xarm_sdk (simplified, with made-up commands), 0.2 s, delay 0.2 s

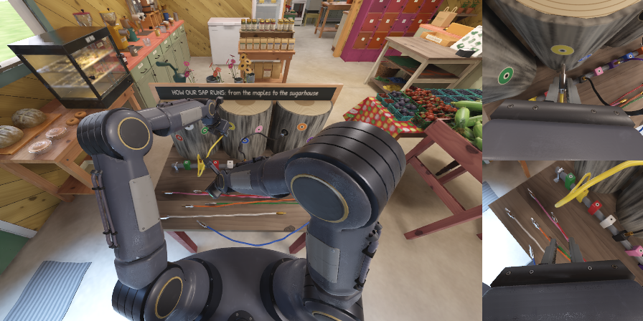R 398 111 202, 42 40 -81, 79 -60 12, 23. L 655 82 261, 43 -25 -87, -50 -87 0, 14. Base. Head 0 50. Camera 50 1 772, 64 0 -77, 0 -100 0
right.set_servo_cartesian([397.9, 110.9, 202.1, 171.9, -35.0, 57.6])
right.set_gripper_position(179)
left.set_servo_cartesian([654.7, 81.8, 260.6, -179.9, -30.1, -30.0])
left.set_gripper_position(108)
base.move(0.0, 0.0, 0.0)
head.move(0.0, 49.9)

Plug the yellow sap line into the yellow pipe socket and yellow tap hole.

right.set_servo_cartesian([398.1, 110.9, 202.0, 171.9, -35.0, 57.6])
left.set_servo_cartesian([680.8, 73.0, 260.5, -180.0, -30.0, -30.5])
left.set_gripper_position(3)
